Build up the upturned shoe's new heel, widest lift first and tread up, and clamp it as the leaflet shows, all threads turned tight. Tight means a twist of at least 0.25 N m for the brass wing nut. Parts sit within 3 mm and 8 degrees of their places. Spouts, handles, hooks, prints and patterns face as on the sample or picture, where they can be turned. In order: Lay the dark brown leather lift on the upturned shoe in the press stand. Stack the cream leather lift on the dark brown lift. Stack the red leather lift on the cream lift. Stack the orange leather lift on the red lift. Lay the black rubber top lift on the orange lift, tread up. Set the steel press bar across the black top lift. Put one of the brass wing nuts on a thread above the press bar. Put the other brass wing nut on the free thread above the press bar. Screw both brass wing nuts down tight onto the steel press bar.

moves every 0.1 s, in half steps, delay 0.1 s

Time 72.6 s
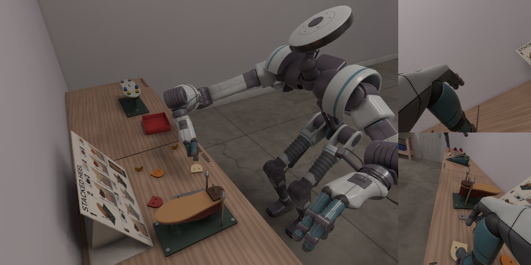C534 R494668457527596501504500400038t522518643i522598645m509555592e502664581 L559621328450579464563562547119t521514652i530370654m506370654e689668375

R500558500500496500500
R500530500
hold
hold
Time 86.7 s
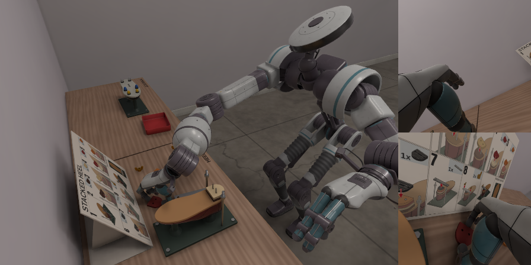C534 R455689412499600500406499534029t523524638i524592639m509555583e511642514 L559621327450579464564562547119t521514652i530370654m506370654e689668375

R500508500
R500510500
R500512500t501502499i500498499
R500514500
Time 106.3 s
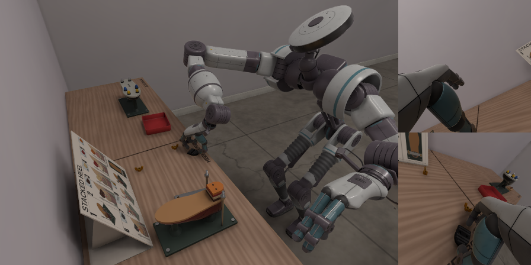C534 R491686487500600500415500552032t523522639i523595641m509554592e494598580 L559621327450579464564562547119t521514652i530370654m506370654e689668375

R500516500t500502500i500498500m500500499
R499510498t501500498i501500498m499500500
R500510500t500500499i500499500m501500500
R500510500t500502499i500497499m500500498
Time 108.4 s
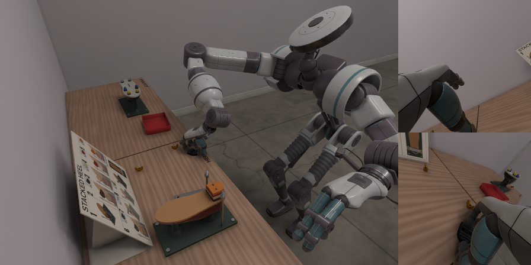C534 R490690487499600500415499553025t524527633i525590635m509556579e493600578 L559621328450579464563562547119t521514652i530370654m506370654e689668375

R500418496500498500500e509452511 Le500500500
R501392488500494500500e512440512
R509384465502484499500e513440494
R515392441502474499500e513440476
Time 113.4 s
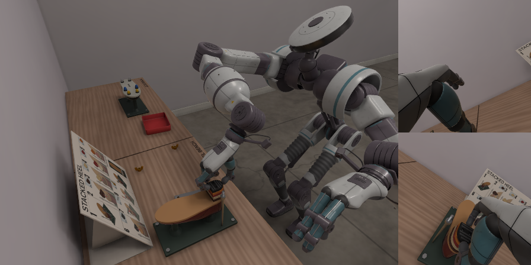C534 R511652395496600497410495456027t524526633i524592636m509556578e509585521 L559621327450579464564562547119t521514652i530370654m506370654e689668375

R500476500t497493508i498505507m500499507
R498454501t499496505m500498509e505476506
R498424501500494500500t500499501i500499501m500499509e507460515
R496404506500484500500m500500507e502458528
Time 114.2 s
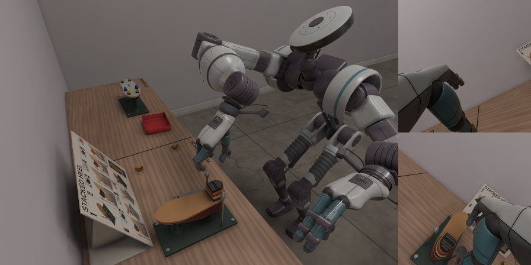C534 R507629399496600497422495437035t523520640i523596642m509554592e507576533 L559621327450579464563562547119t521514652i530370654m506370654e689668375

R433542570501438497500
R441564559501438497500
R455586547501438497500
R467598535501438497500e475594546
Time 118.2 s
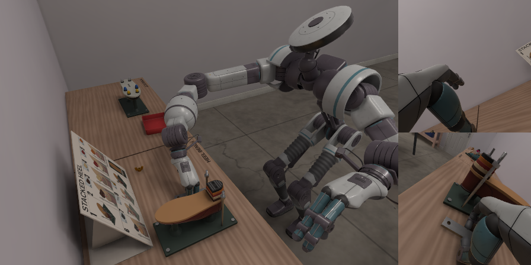C534 R488691419501600498530498405009t524537631i526578633m509555585e494632556 L559621328450579464563562547119t521514652i530370654m506370654e689668375

Rt501511497m500500496
R500506500502500499500i502489496m500500496
Rm500501497
hold
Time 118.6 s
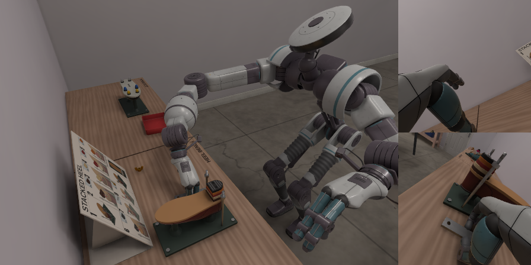C534 R488690419501600498530498405008t524537632i526578634m509555580e494632556 L559621328450579464563562547119t521514652i530370654m506370654e689668375

hold
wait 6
R500484500
R500458500
R499420498498504501500t502513495i502487495e495456502
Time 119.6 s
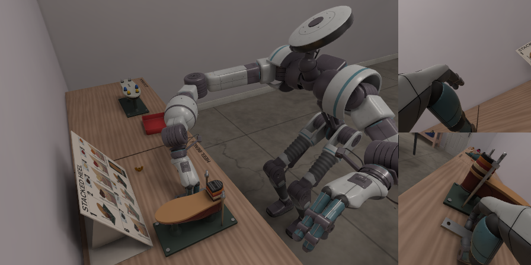C534 R489690419501600498530498405009t524538632i527578634m509556579e494631555 L559621328450579464563562547119t521514652i530370654m506370654e689668375

R500394500500510500500e494436507
R500380500500528500500e494420516
R500380500500546500500e496410520
R500384500500558500500e500402524
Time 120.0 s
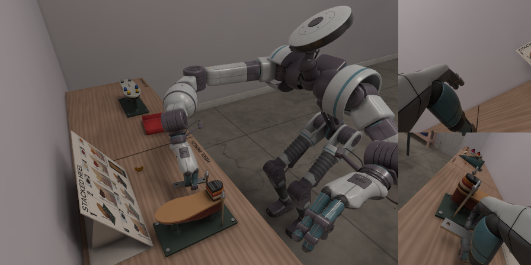C534 R488671419501600498521498402009t524537633i526577635m509556579e493620557 L559621327450579464563562547119t521514652i530370654m506370654e689668375

R500384500500560500500e506398517
R505384496500562500500e512396501
R509386491500564500500e518394487
R519390478501564502500e526396471
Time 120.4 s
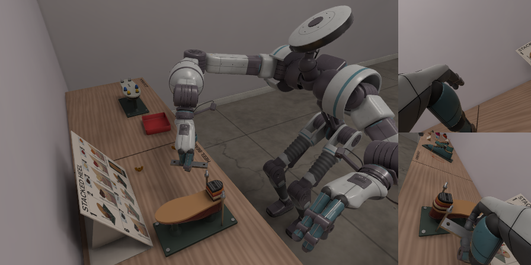C534 R488650419500600498485498401009t524537633i526577635m509556579e494599560 L559621327450579464564562547119t521514652i530370654m506370654e689668375

R530398464501562502500e534402443
R547426444501562502500e542414417
R561456426501564502500e549432390
R570494418501564502500e556450371
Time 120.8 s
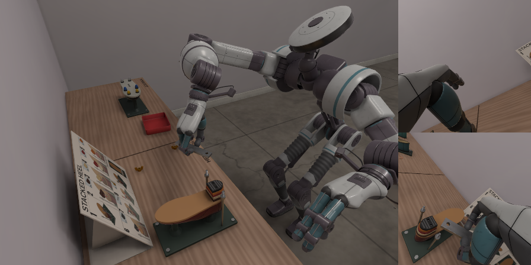C534 R494627413499600498438498421009t524537633i526577635m509556579e500579550 L559621328450579463564562547119t521514652i530370654m506370654e689668375

R570522416501558502500e559472368
R555550433501542502500e546496393
R539566456500526500500e528516426
R518564481500512500500e510524458
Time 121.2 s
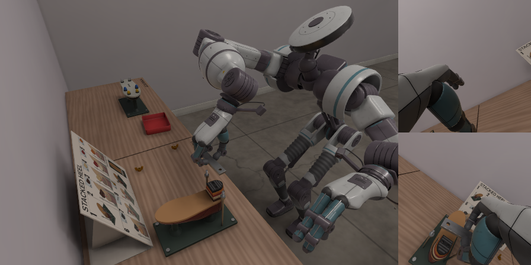C534 R508630397498600499413498451009t524537633i526577635m509556579e511573526 L559621327451579464564561547119t521514652i530370654m506370654e689668375

R506550495500504500500e501520482
R500526500
hold
hold
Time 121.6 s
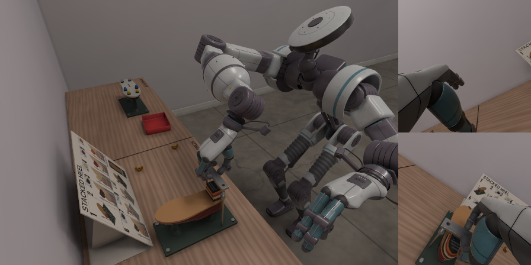C534 R509640394498600499410498456009t524537633i526577635m509556579e512577521 L559621328450579464564561547119t521514652i530370654m506370654e689668375

hold
R501500502
R500504500
R500508500500502500500
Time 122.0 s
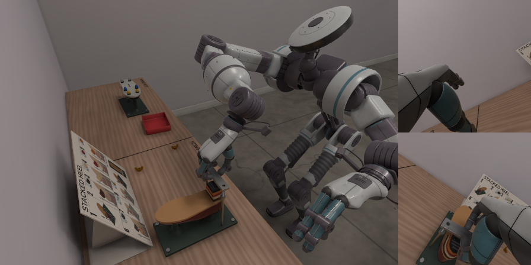C534 R510640394498600499410498456009t524537633i526577635m509556579e512577521 L559621327450579464564562547119t521514652i530370654m506370654e689668375

R500512500
R502512499497502499500
R500510500
R500508500
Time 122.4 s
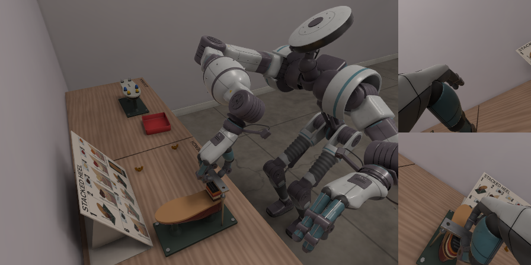C534 R510642394498600499410498457009t524537633i526577635m509556579e512578520 L559621327450579464564562547119t521514652i530370654m506370654e689668375

R500510500
R500512500
R500510500
R500510500
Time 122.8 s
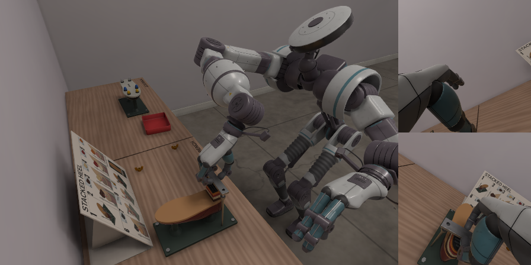C534 R510645394499600498410498457009t524537633i526577635m509556579e511580520 L559621327450579464564562547119t521514652i530370654m506370654e689668375

R500510500
R501512502
R501512502
R500512500
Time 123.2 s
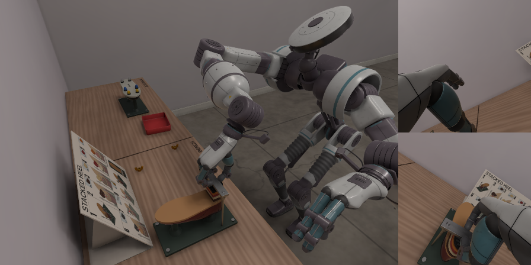C534 R510648394499600498410498457009t524537633i526577635m509556579e511581520 L559621327450579464564562547119t521514652i530370654m506370654e689668375

R500510500e501500497
R500508500e501500497
R500504500e501500497
Re501500497
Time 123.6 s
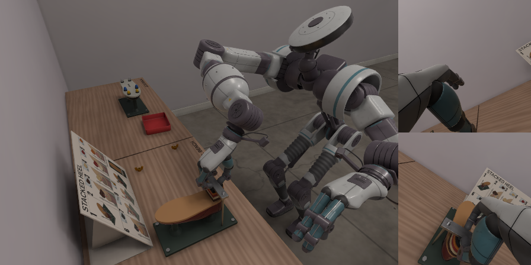C534 R510650394499600498410498457009t524537633i526577635m509556579e510582520 L559621327450579464564562547119t521514652i530370654m506370654e689668375

R500504500
hold
Rt501511496i502489494
Rt501505499i501495498
R500502500t500499500i500500501
Ri500501500
R500500500t500499500i500501500
Rt500499500i500501500
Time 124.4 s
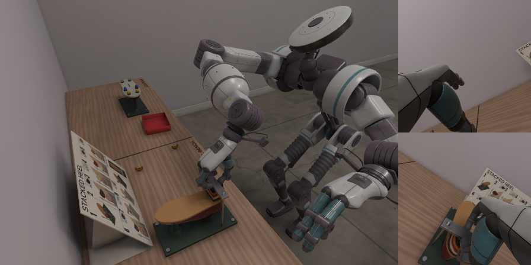C534 R510650394499600498410498457010t524536633i526578636m509556579e511582520 L559621327450579464564562547119t521514652i530370654m506370654e689668375

R500498500t500497500i499502500
Rt500493502i499507500m500499503
R500496500t500494500i499508499m500499507
R500480500t500498500i499504500m500498509
R499458503t500501499i500501500m500500509
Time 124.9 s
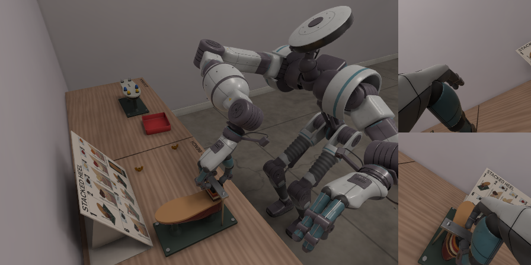C534 R510650394499600498410498457019t524530634i525585635m509555582e511582520 L559621327450579464564562547119t521514652i530370654m506370654e689668375

R491444524500496500500i500499500m500500506
R478444554501488502500m500501504e481466566
R463470583501474502500e461484603
R454502602502460499500e446512634
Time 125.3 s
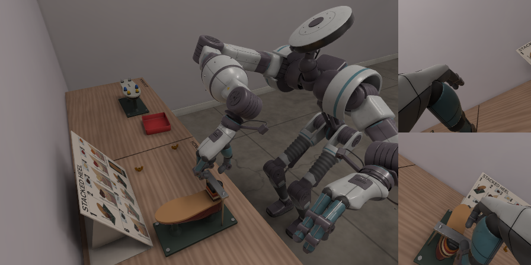C534 R509641397499600498410498456019t524531633i525585635m509554591e509577527 L559621327450579464563562547119t521514652i530370654m506370654e689668375

R451532610504448498500e443538646
R452542607502444499500e452544651
R455546604502444499500e462550644
R457544603502444499500e472554638
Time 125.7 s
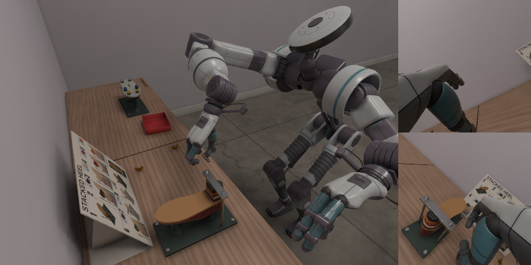C534 R498643420498600499431497427019t524531633i525585635m509555592e499582555 L559621328450579464564562547119t521514652i530370654m506370654e689668375

R456546606502442499500e481562632
R454548607502442499500e489564626
R453546605500442500500e496562618
R455546604500444500500e502562602
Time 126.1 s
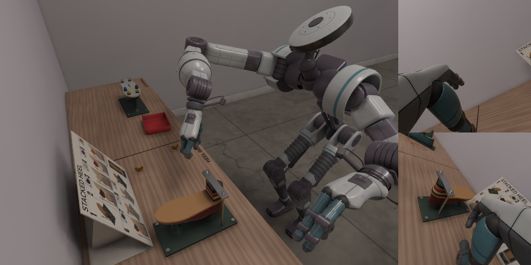C534 R491651439497600499461498408019t524531633i525585635m509555592e495593582 L559621327450579464563562547119t521514652i530370654m506370654e689668375

R455546604500444500500e506564592
R453546605500442500500
R453548605502442499500
R453548605503444501500
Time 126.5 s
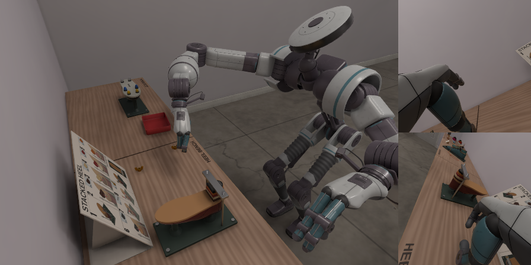C534 R480661463496600497505497400019t524531633i525585635m509555592e496606602 L559621327450579464563562547119t521514652i530370654m506370654e689668375

R455550604501446502500e512550547
R455552604500450500500e513540543
R459554593502464499500e512532536
R464556580502480499500e512530532
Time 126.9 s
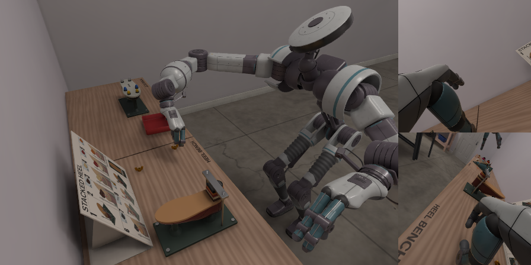C534 R472670482495600495538498408019t524531633i525585635m509555592e499617614 L559621327450579464563562547119t521514652i530370654m506370654e689668375

R476550553502492499500e510522522
R490546526e503516507
R498532505
R500514500
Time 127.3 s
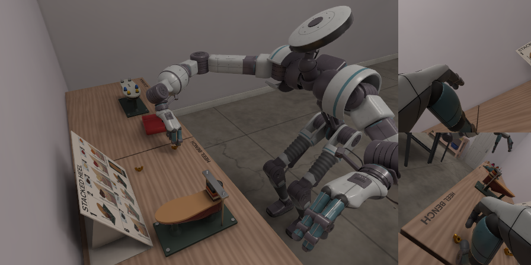C534 R466680496496600495550497414019t524531633i525585635m509555592e501622619 L559621328450579464564562547119t521514652i530370654m506370654e689668375

hold
hold
R498512501500498500500t500501500i500499500
R497522499t500504500i500496500
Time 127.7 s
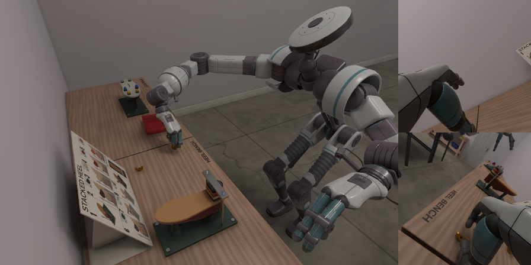C534 R466683496496600495550498414019t524531633i525585635m509555592e501623619 L559621327450579464563562547119t521514652i530370654m506370654e689668375

R497530499t501503499i501497499
R500526500t501500500i500499500
R503522501t500501500i500499500
R500514500t500503499i500495499m500500499
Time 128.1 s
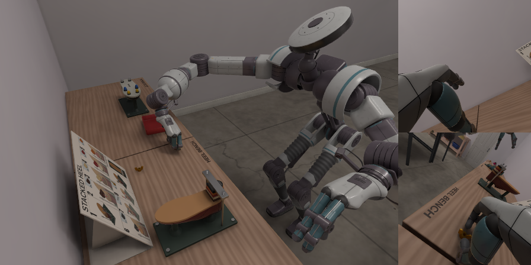C534 R465688496497600496551498414014t524533633i526582635m509555592e501625618 L559621327450579464564562547119t521514652i530370654m506370654e689668375

R500512500t499500500i500499500m500500501
R500510500t500501500i500499500
Rt500500501i500502501m500500501
R500504500
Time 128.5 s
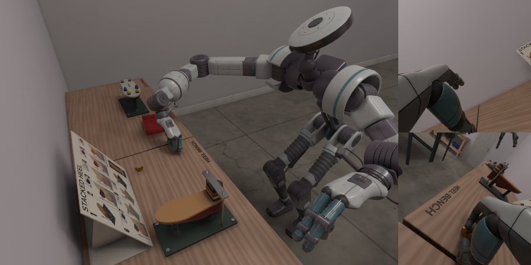C534 R465690496496600495551498414012t524535633i526579634m509554593e501626618 L559621327450579464564562547119t521514652i530370654m506370654e689668375

Ri499503502
hold
Rt500502500i500500501
R500504500t500505500i500496501
R500502500
